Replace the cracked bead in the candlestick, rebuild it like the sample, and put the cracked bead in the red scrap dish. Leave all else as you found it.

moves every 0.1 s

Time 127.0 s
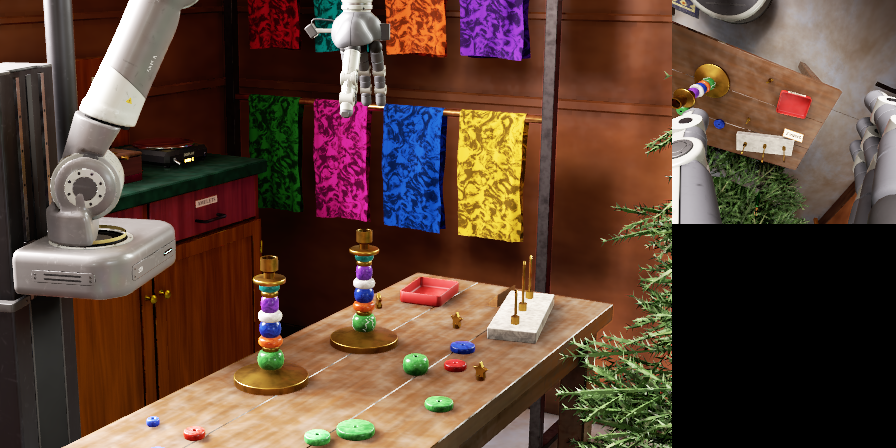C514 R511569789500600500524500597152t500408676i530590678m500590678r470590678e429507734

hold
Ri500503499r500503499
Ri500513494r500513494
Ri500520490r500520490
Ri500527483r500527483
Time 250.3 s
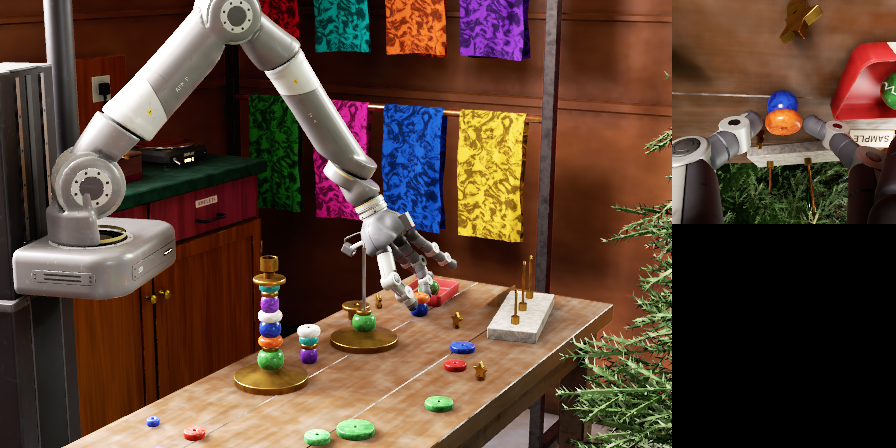C514 R540660762547586481548493587042t500465676i530621660m500531677r470622659e452524745

Rt500504500i500504496m500497500
Rr500504496
R500500500t500504500
Rt500504500m500496500
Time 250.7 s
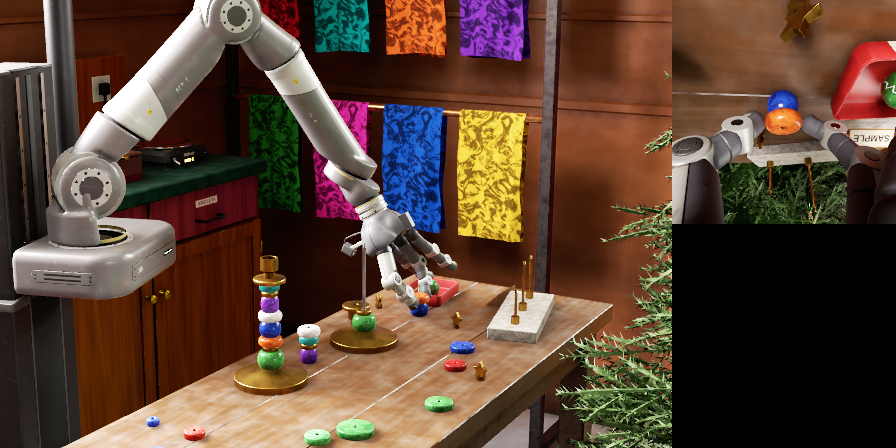C514 R540660762547586481548493587037t500468676i530621661m500529678r470620661e452524745

Rt500499500i500504496m500500501
Rt500503499i500503497m500495499r500504496
Rt500507498i500499500m500489497r500501500
Rt500511497i500496503m500484495r500496503
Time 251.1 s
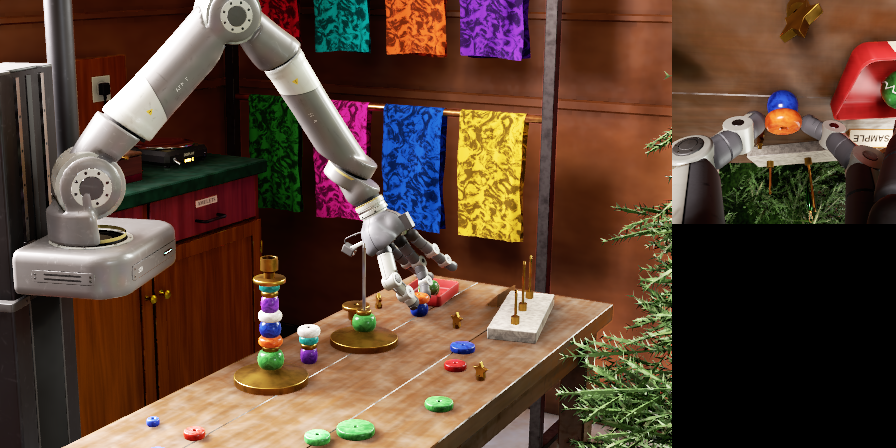C514 R540660762547586481548493587035t500469675i530619662m500527678r470619662e452524745

R500499500i500494505m500486495r500493505
R500493499t500511497i500494505m500485495r500492506
R499485498i500494504r500492505
R496471494500504501500i500495503r500492505
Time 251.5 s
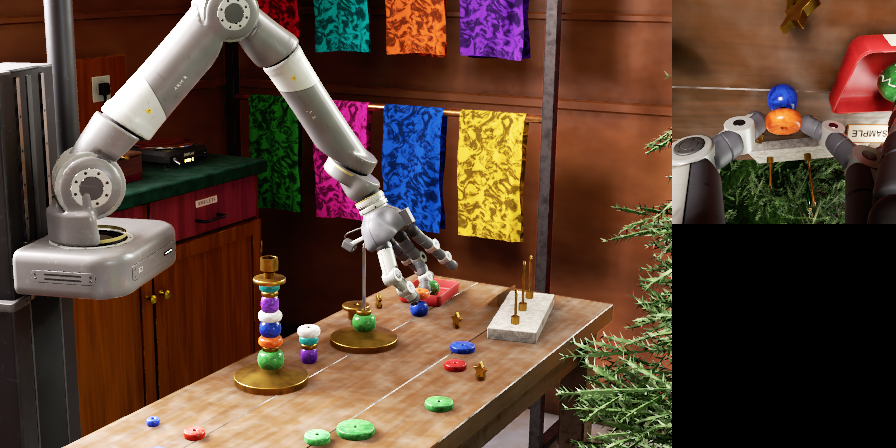C514 R540656762547586481548493587033t500470675i530611668m500527677r470611668e450522743

R492458489500508501500i500496502r500492505
R488453483499511500500i500494504r500492505
R483454477499513500500i500493504r500493504
R481457473500515500500
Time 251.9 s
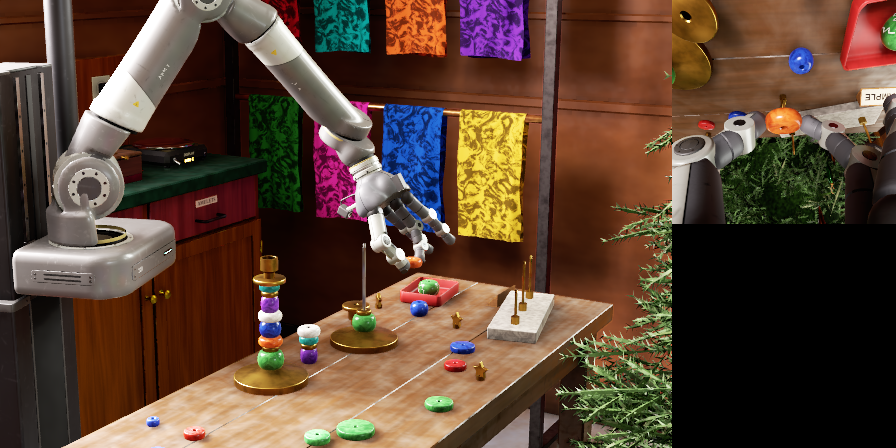C514 R535637755544586474561493579033t500470675i530604672m500527677r470601674e439513738

R479459470500515501500
R478461468500515501500i500497501r500498501
R476464466499514501500
R475467464499511500500i500496502r500498501
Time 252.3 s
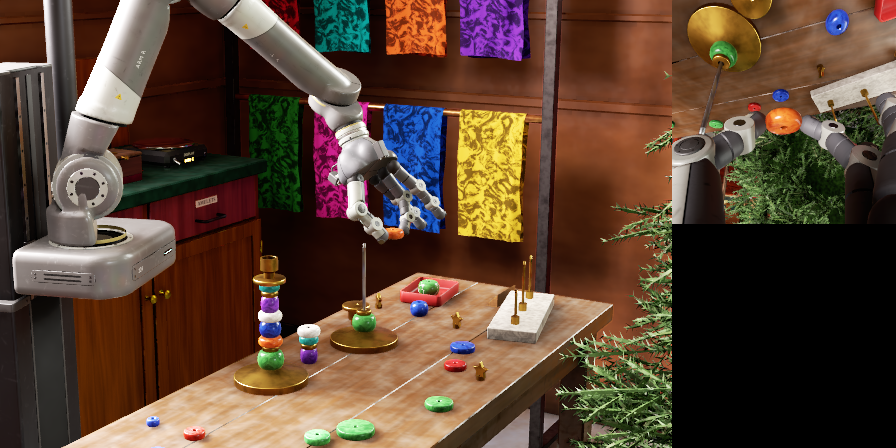C514 R525620741537586466576493564033t500470675i530599674m500527677r470599675e424505732

R474471462499507500500i500496502
R475482463
R478495469
R486507480500501501500
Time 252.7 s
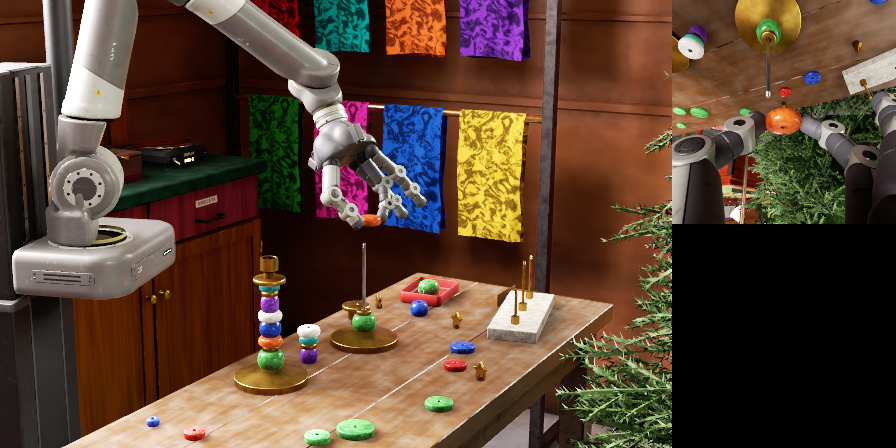C514 R514612725535586463580493560033t500470675i530596676m500527677r470598676e409501728

R494512491
R499510497
hold
hold
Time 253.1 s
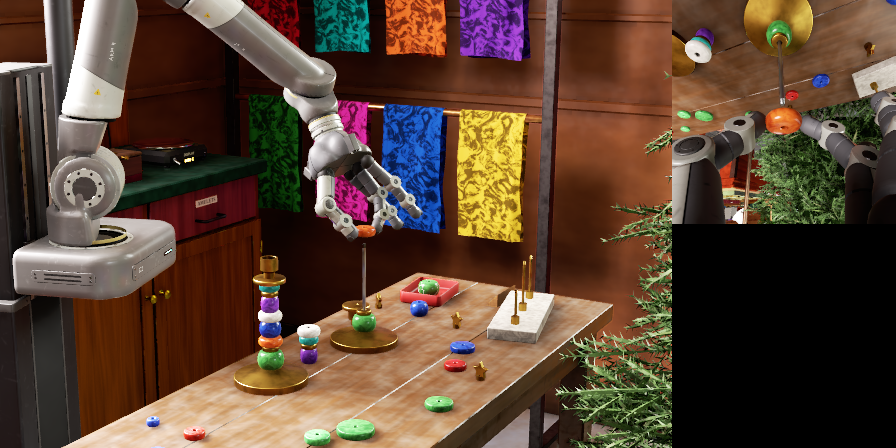C514 R512616723534587463581493559033t500470675i530596676m500527677r470597676e409501727

R499499500
R500500500
R500504500
R500509500
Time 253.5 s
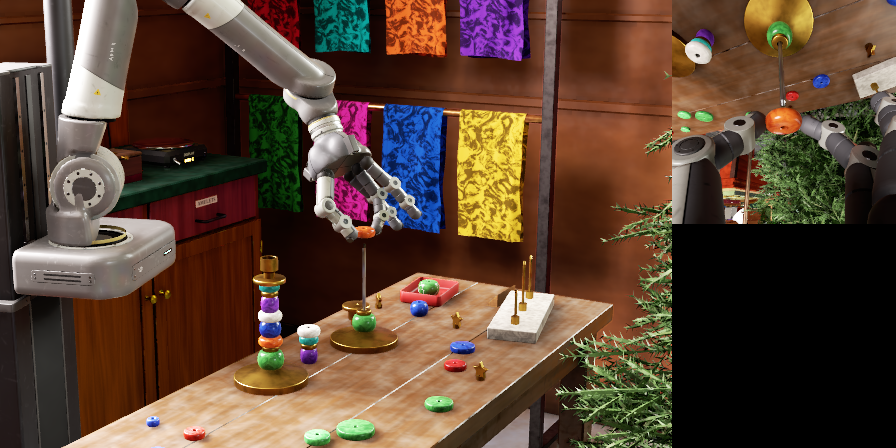C514 R512617723534586463581493559033t500470675i530596676m500527677r470597676e410501727

R500511500
R500511500
R499515500
R500522500
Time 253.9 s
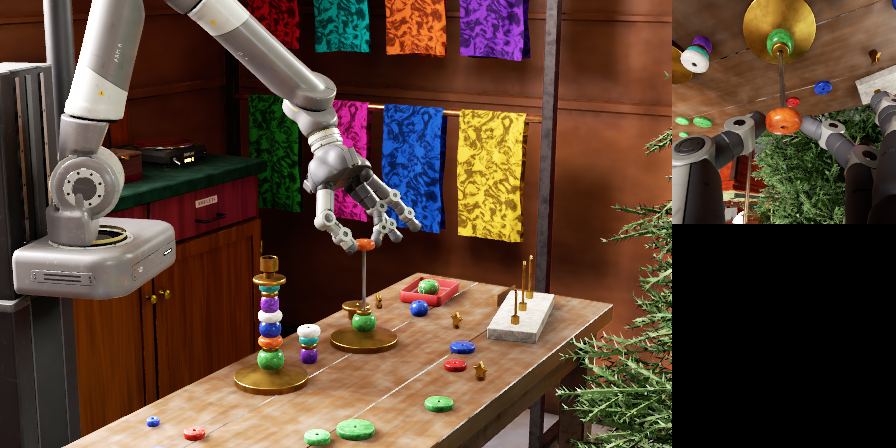C514 R512623723534586463581493559033t500470675i530596676m500527677r470597676e413502728

R500531500
R500538499
R500540500
R499538500
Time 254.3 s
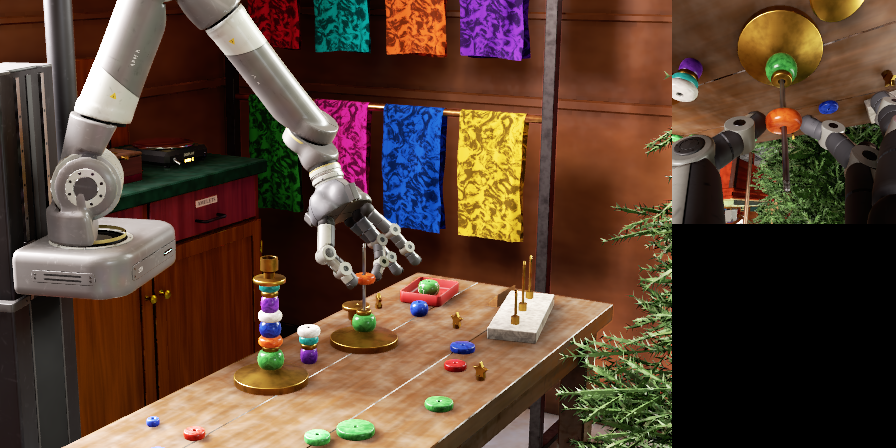C514 R512640723534586463581494559033t500470675i530595676m500527677r470597676e425505730

R499532500
R500525500
R500517500
R499510500
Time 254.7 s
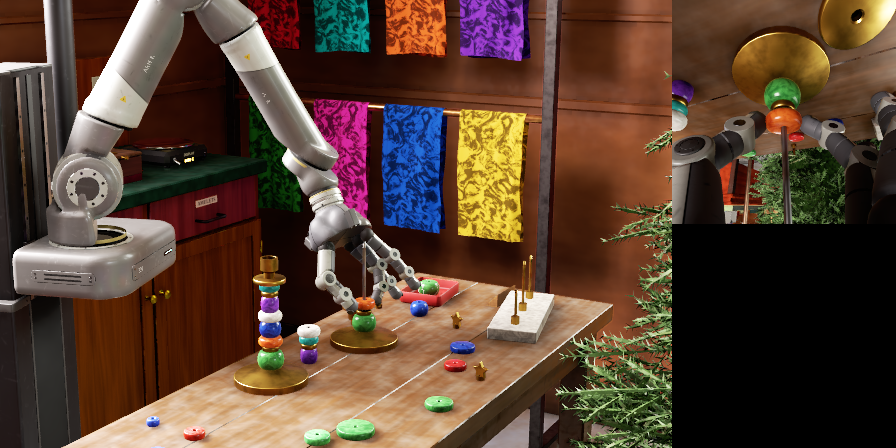C514 R512650723534586463581493559033t500470675i530595676m500527677r470597676e434509733

R499504500
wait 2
Rt500507498i500499500m500488496
Rt500503499m500496499
Rt500499500i500501500m500501500
Rt500498500i500501500m500502500
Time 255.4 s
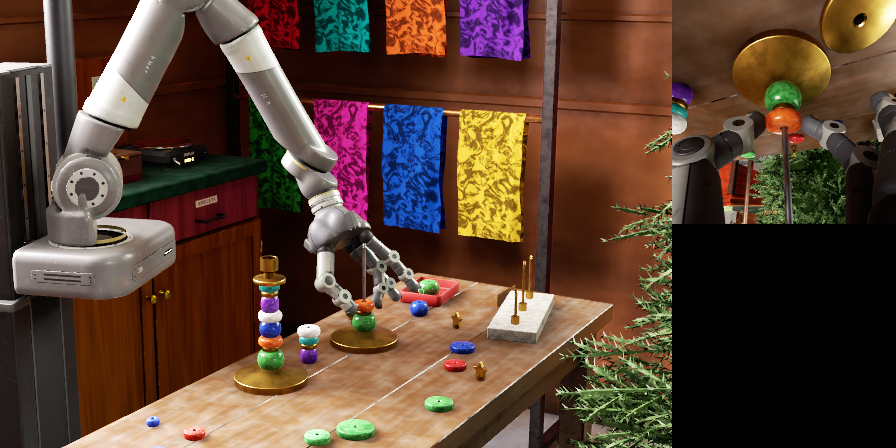C514 R512651723534586463581493559036t500469675i530596676m500528678r470597676e434510733

Rt500497500m500503500
Rt500496500m500503500
Rt500497500
Ri500514492m500502500r500513492
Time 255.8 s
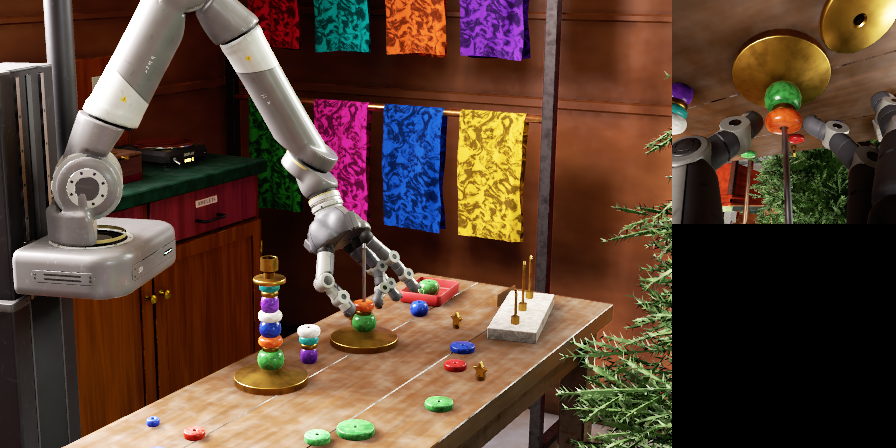C514 R512651723534586463581493559042t500466675i530596676m500531678r470598675e434510733

R500499500t500497500i500517490m500504500r500520488
R500494500i500516490r500520487
R500486500i500516489r500513490
R500474499i500513490
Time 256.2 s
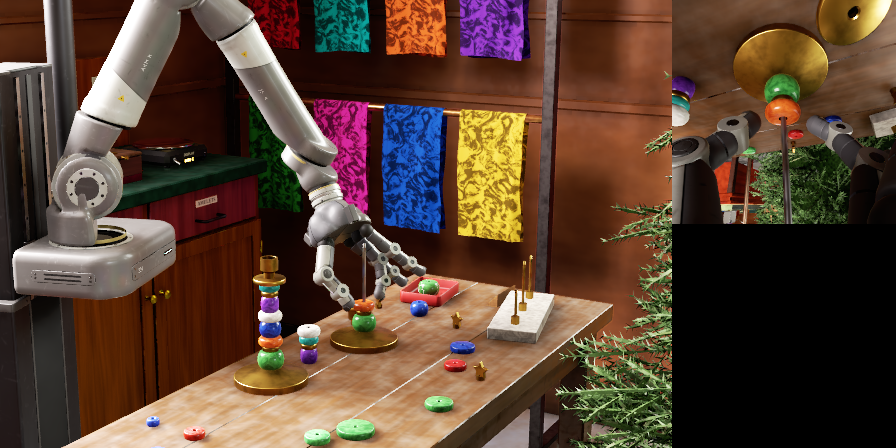C514 R512646723534586463580493559048t500463675i530619662m500535678r470618663e432508732

R500464499t500499500r500505496
R500458500i500503497
R500455500i500504496
R500454500r500505496
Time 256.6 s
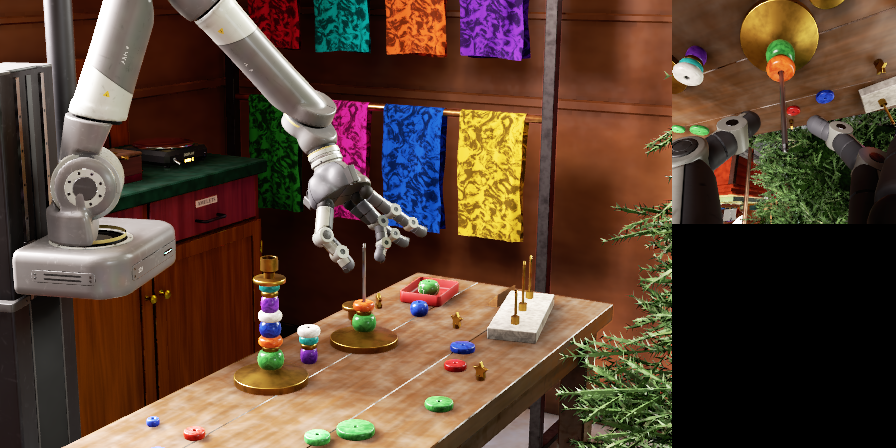C514 R512627723535586463580493559049t500463675i530621660m500535678r470622660e418503729

R501457501i500504497
R505464505501502501500t500503500i500503497m500495500r500501499
R510474511502504502500t500502500i500503497m500499500r500501499
R518489522504507505500t500504500i500500499m500495499r500499501
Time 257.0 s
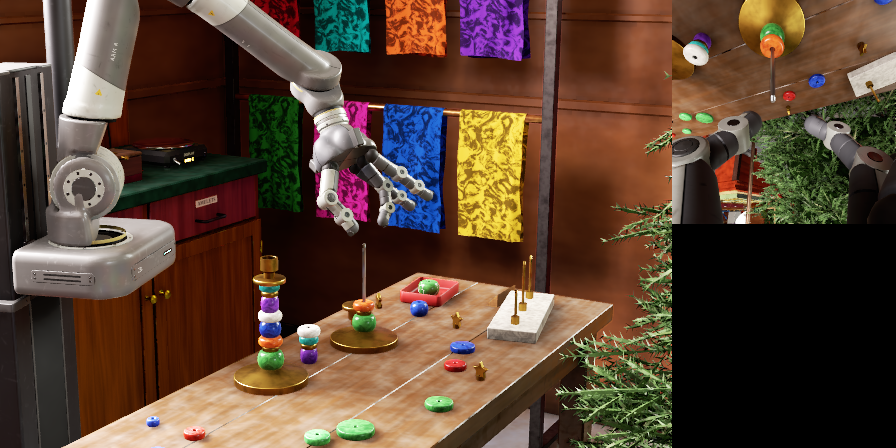C514 R514614725533588464582493557045t500464675i530624658m500532678r470624658e411501728

R524502531507510506500t500500501i500501499m500501500r500501499
R528514535508512506500t500499500
R527521534509512506500t500499500
R526526533510512506500
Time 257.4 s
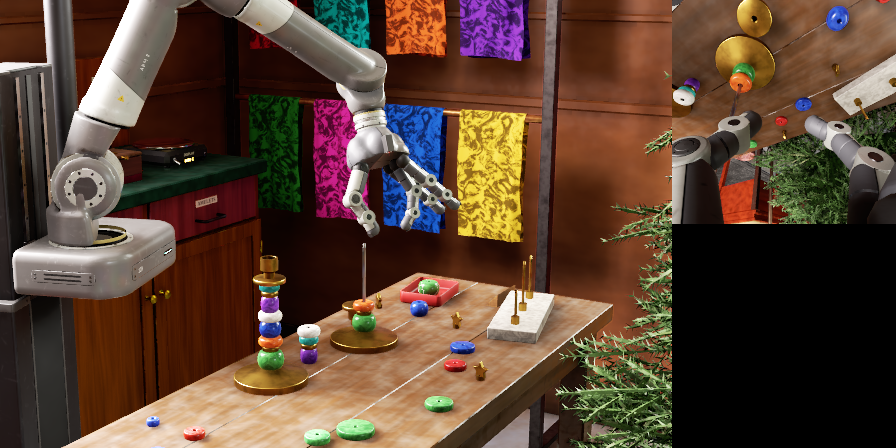C514 R526620742516595472592496539045t500464676i530625657m500533678r470625657e430508731

R525529531510512505500
R523532528510512504500
R520535526511512504500
R518538522511512503500
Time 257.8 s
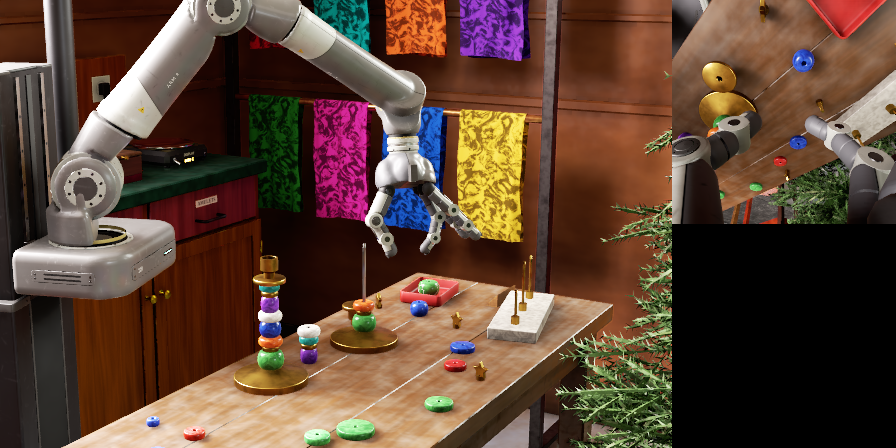C514 R536635755504599485598499520045t500464676i530625657m500533678r470625657e449519734

R517540519511512502500
R513541515511512502500
R510540511510510501500
R506531505506506500500
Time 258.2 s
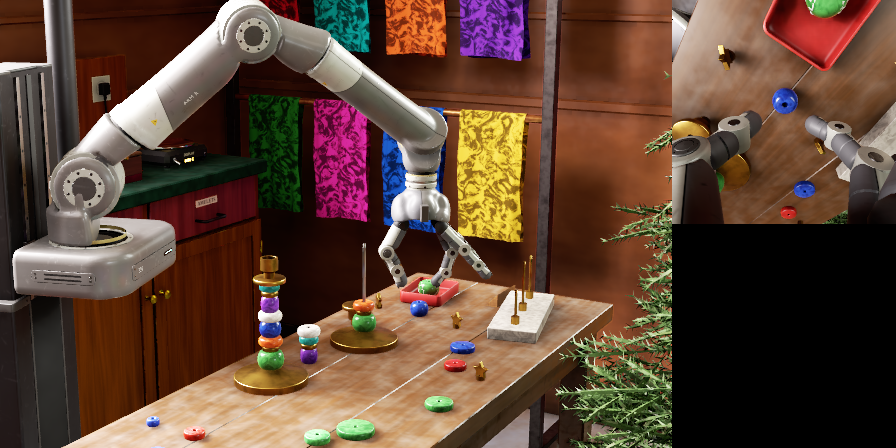C514 R541653761499600498600501504045t500464676i530625657m500533678r470625657e462531733

R502520501503503499500
R500509500
hold
hold
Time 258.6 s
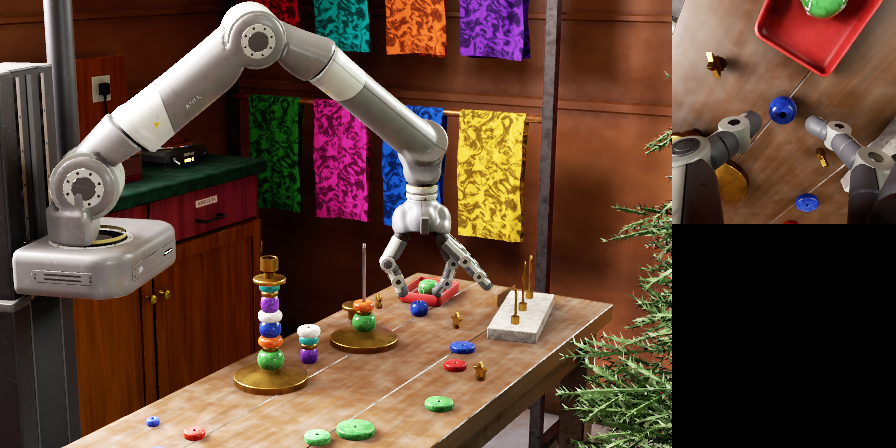C514 R541656762500600500600500502045t500464676i530625657m500533678r470625657e464533733

R499504499
R499509498
R499513498
R500515499
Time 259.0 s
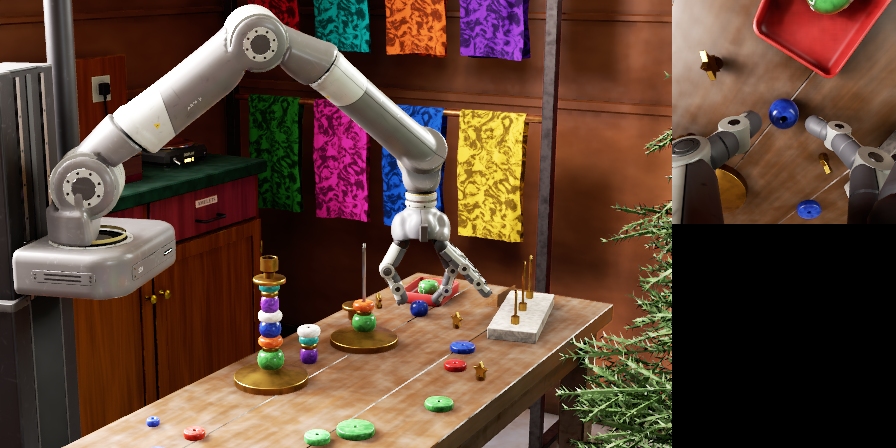C514 R541661761500600500600500502045t500464676i530625657m500533678r470625657e465534733

R500513500t500503499i500498502m500496499r500498502
R500510500t500502500i500500501m500499500r500499500
Rt500504499i500499501m500495499r500498501
R500501500t500499501i500500499m500501501r500501499
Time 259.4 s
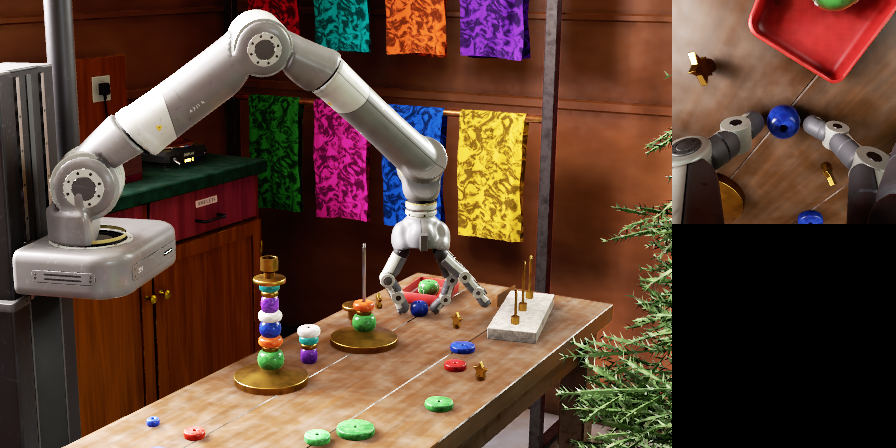C514 R541664761500600500600500502041t500467675i530624657m500531677r470623658e467536733

Rt500503500i500499501m500495500r500500501
R500500500t500502501i500503497m500499501r500501499
Rt500504500m500496500
Rt500505500m500496500r500501499
Rt500505500i500503497m500496500
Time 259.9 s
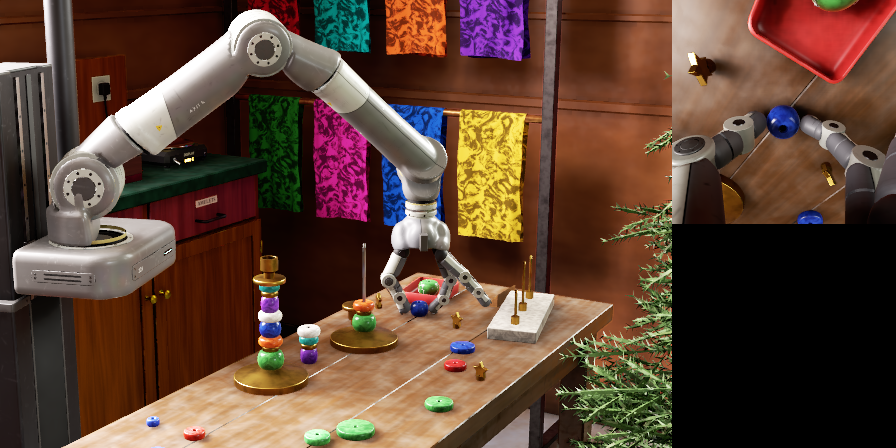C514 R541664761500600500600500502033t500470676i530621660m500527678r470625657e467536733

Rt500501500m500500501
Rt500503499i500503498m500494498r500498502
Rt500507498i500499501m500487496r500493506
Rt500510497i500494505m500483494r500493506
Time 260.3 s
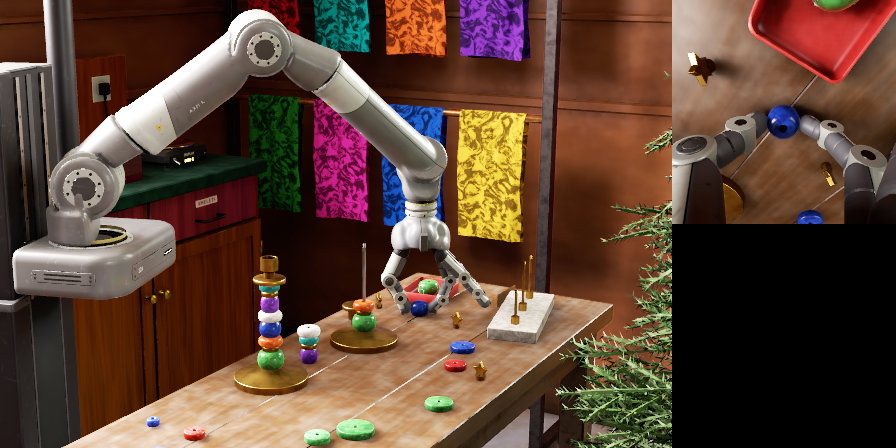C514 R541664761500600500600500502031t500471676i530622660m500525678r470622659e467536733

R500496500i500492506m500485495r500492506
R500489500t500511497i500491507m500484495r500492506
R497478496i500493505m500485495r500492506
R492466489500501500500i500492505r500492505
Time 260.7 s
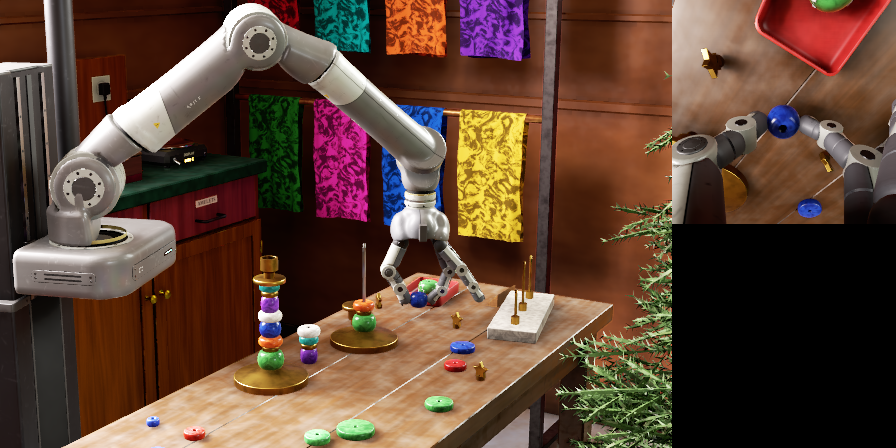C514 R540657760500600500600500502030t500472676i530611668m500525677r470611667e465534733

R488457482i500495503r500492505
R484456477500502500500i500495503r500492505
R481458474500502501500i500494503r500492505
R480459472500502501500r500492504
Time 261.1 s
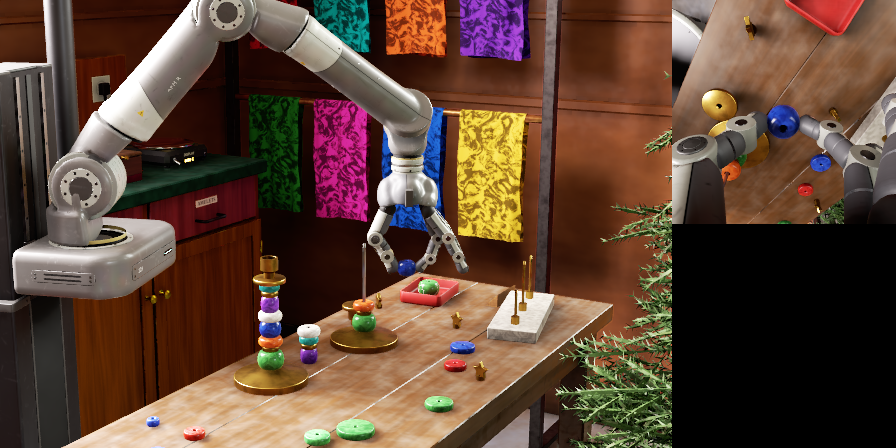C514 R533638750501600500600499499030t500472676i530603673m500525677r470601674e452521727

R479459470500502501500i500495502r500495502
R478460469500502501500i500495502r500497501
R478461469500502501500i500495502r500497501
R478462468500502501500
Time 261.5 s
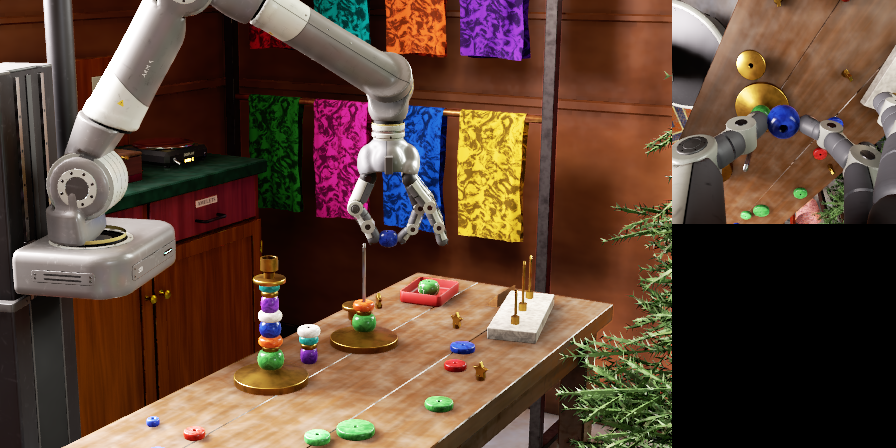C514 R524623738501600500600499497030t500472676i530597675m500525677r470597675e436510722

R478464468499502501500
R477466468499502501500
R481473473
R487483480500501501500
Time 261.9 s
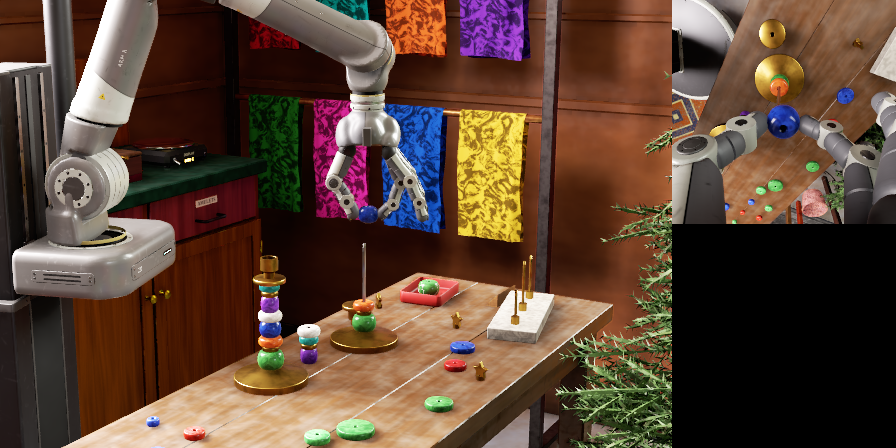C514 R514608724501600500600499494030t500472676i530596676m500525677r470595676e422504721

R493493488
hold
R499500499
hold
hold
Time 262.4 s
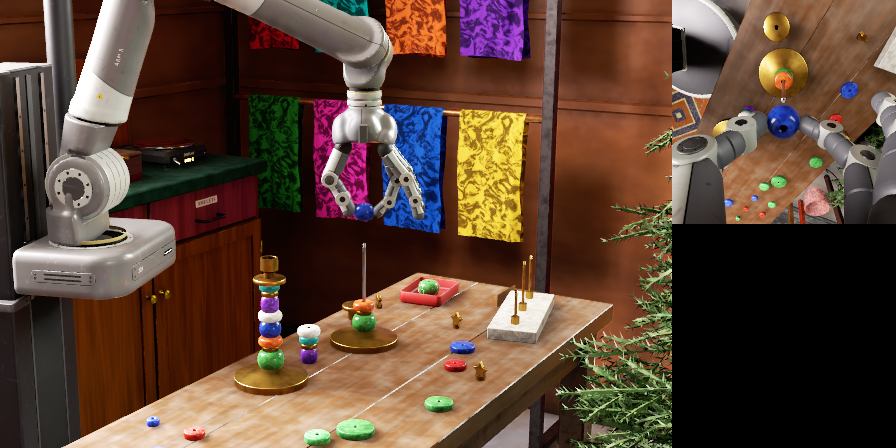C514 R513607722500600500600500493030t500472676i530596676m500525677r470595676e420503720

R500507500
R500516500
R500521500
R500521500
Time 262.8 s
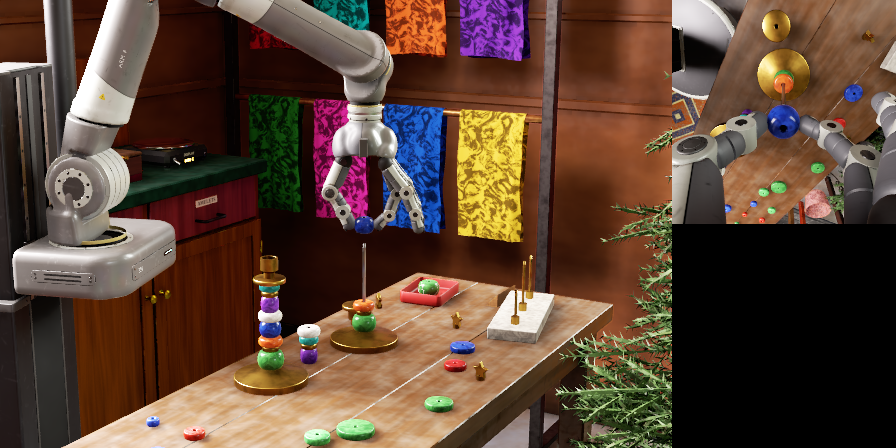C514 R513614722500600500600500493030t500472676i530596676m500525677r470595676e422504720

R500517500
R500514500
R500518499
R499528500
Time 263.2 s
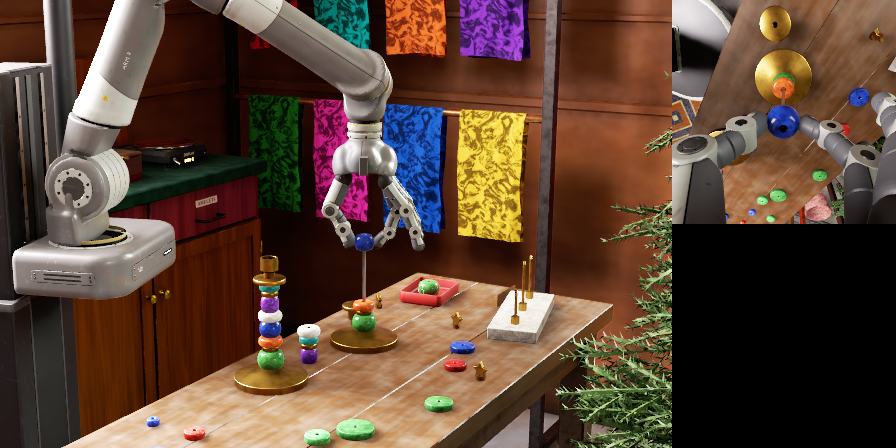C514 R513622722500600500600500493030t500472676i530596676m500525677r470595676e426505719

R500539500
R501543500
R500540500
R499532500
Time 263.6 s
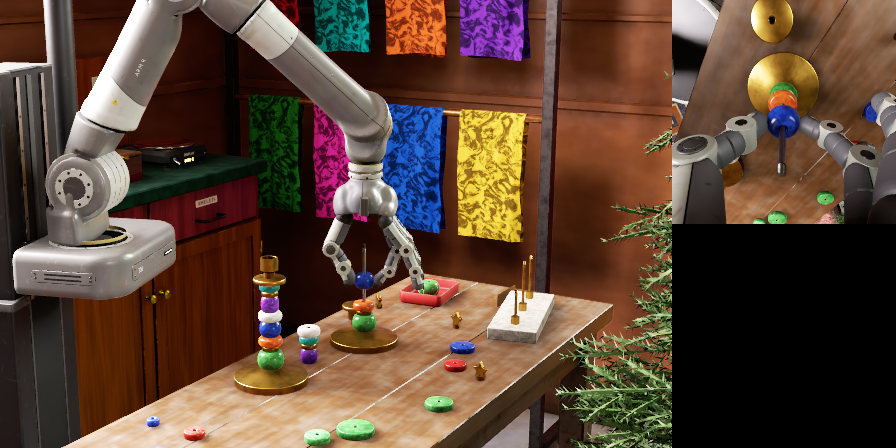C514 R513640722500600500600500493029t500472676i530596676m500525677r470595676e435510718

R499521500e511506495
R500511499
R500504499
hold
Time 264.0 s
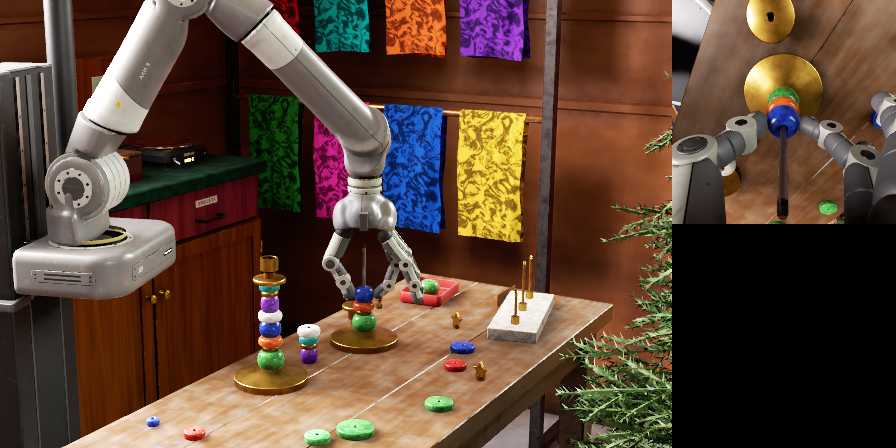C514 R513645722500600500600500493029t500472676i530596676m500525677r470595676e438511717

hold
Rt500506498m500492498
Rt500501500m500499500
Rt500498500m500501500
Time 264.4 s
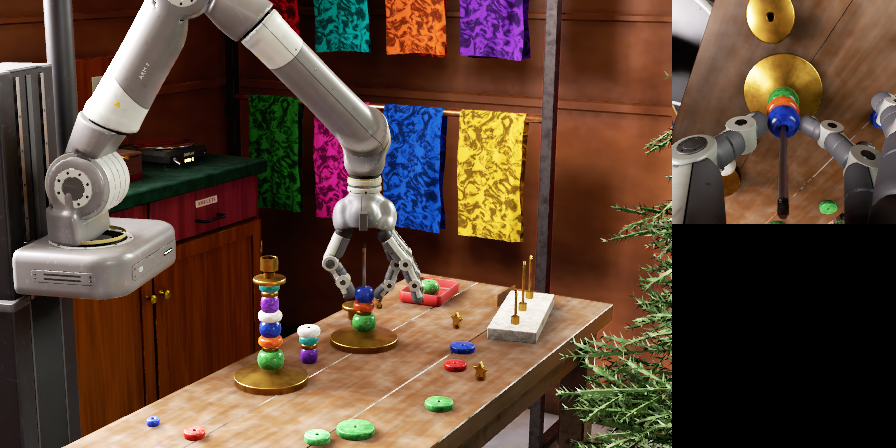C514 R513645722500600500600500493032t500471676i530596676m500526678r470595676e438511717

Rt500497500m500502500
Rt500496500m500503500
hold
Ri500508496m500503500r500508496
Ri500516491r500516491
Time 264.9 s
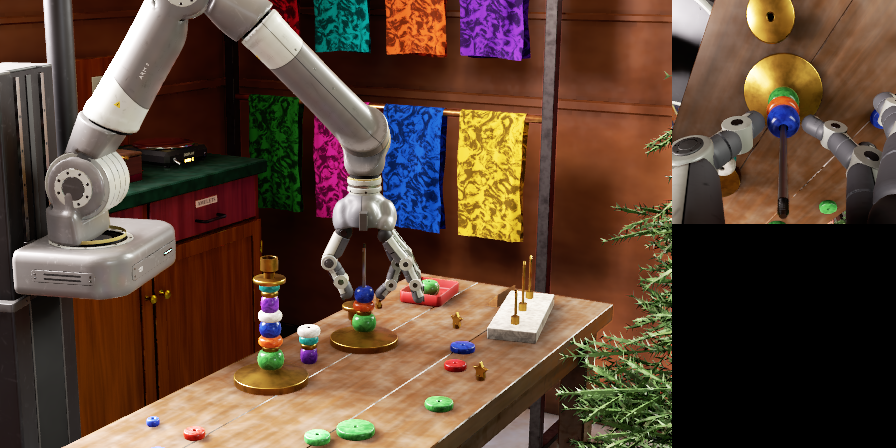C514 R513645722500600500600500493039t500467676i530600674m500530678r470599674e438511717

Rt500499500i500517490m500502500r500517490
Ri500516490r500516490
R500496500t500497500i500512491m500503500r500512492
R500488500i500509493r500510492
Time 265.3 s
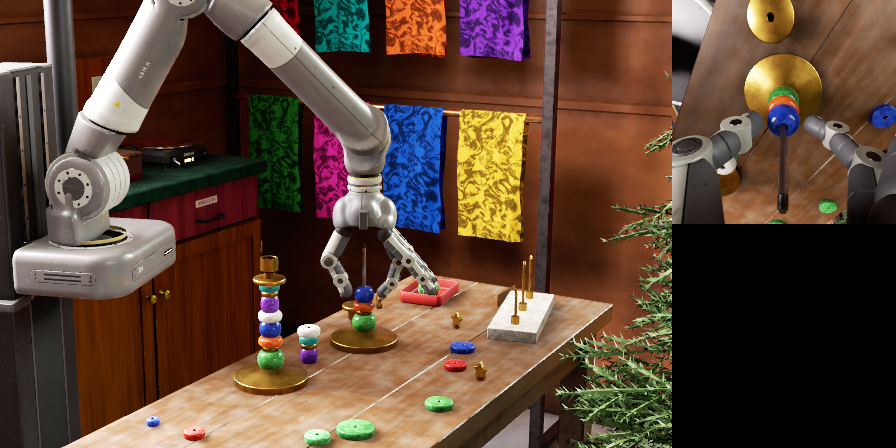C514 R513643722500600500600500493043t500466676i530619662m500532678r470619662e437511717

R500474500t500498500i500504496r500507494
R499459500
R499451500i500504496
R500450500
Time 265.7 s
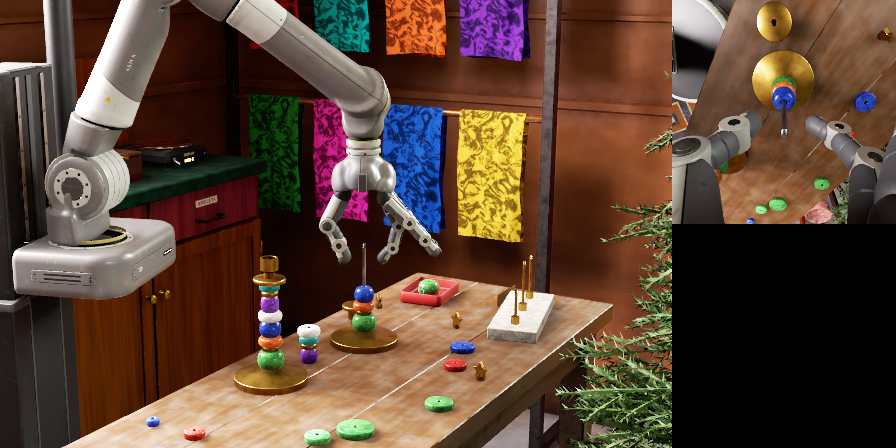C514 R513625722501600500600499493046t500464676i530620661m500534678r470624657e428507718

R498459498t500498500m500502500
R493474493500501501500
R486492485500503501500
R478509477500506501500
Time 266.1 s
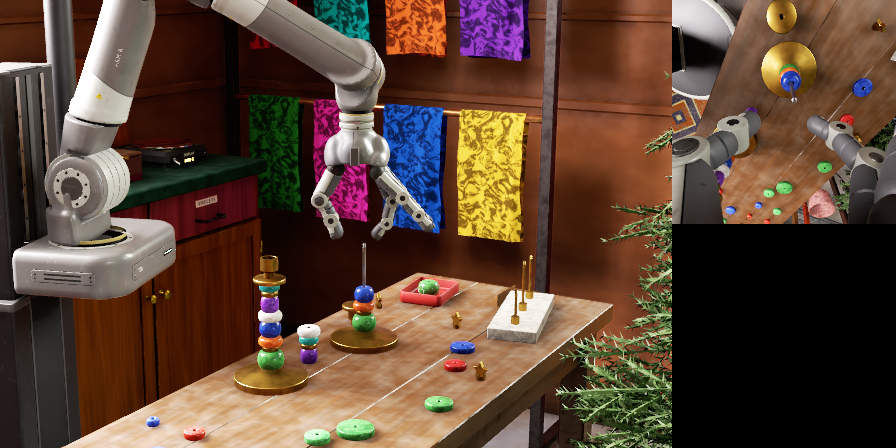C514 R508616717500600500600500490049t500463676i530620661m500535678r470624657e420504719

R474520472500507500500
R473528471500508500500
R474532472500508500500
R475535474500508500500
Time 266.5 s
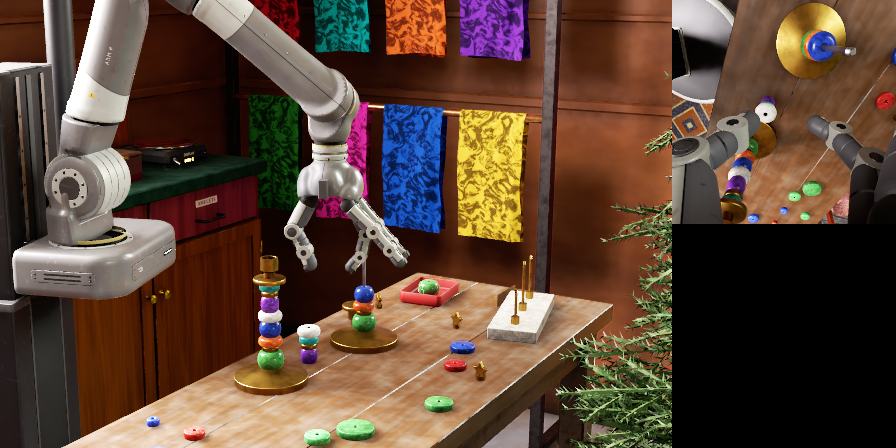C514 R496629705500600500598500478049t500463676i530620661m500535678r470624657e417503717

R477537477500508501500
R481538480500508501500
R487533486500506500500
R492524492
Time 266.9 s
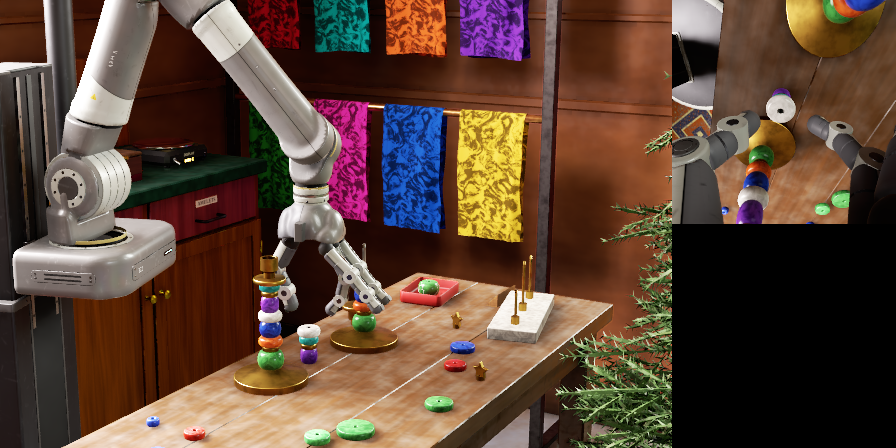C514 R489645697499600501595501468049t500463676i530620661m500535678r470624657e422504713

R496514497499501500500
hold
hold
hold
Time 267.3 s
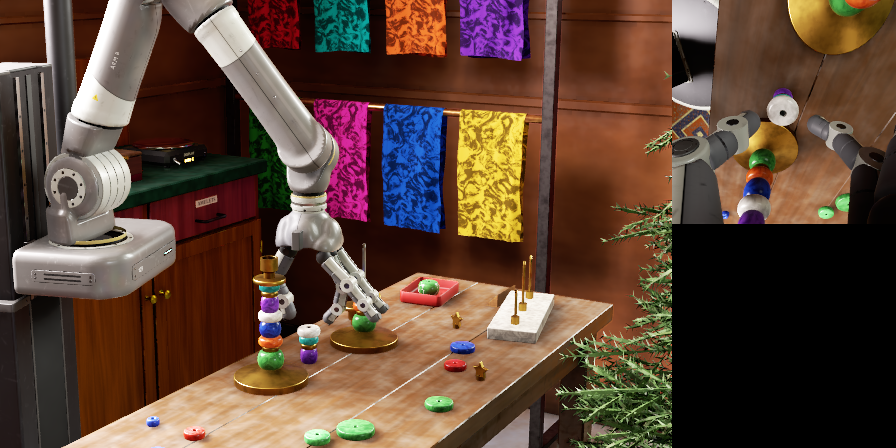C514 R488647697500600500595500468049t500463676i530620661m500535678r470624657e424505713

R500500500
R500505500
R499514501
R499518501t500503499i500504496m500496499
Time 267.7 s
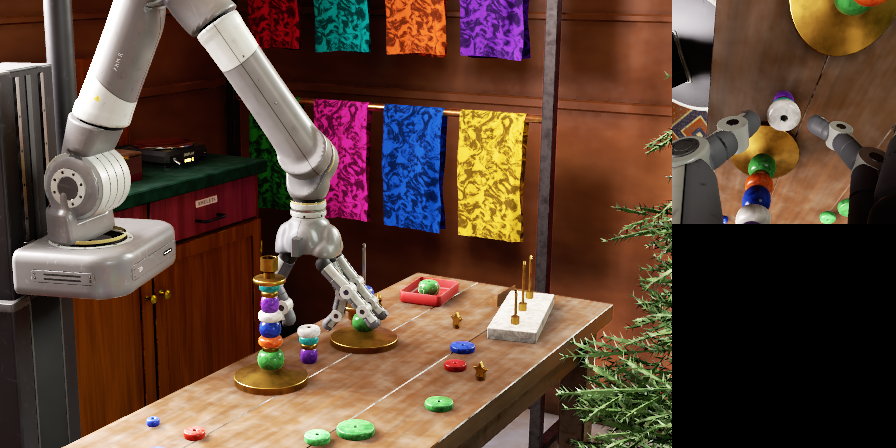C514 R488651697499600500595501468049t500463676i530620661m500535678r470624657e426506712

R500514500t500506499i500502498m500492498r500496504
R500508499500500499500t500502500i500504496m500497500r500500501
Rt500499500i500503497m500502501r500501499
R500500500i500503497
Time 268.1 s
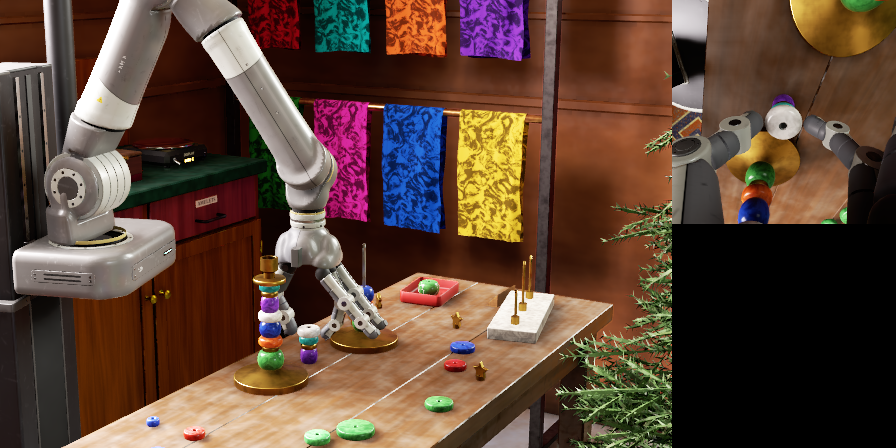C514 R488654697500600500595500468044t500465676i530618662m500532678r470623659e429507711

Rt500499500i500503497
Rt500504500i500507494m500495500
hold
Rt500504500m500495500
Rt500504500m500495500
